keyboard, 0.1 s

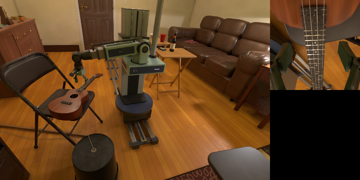R -415 594 956, 0 100 0, -97 0 23, 80. Base. Camera 1165, 4 55 83, 100 -7 0

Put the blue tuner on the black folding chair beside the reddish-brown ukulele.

> r7
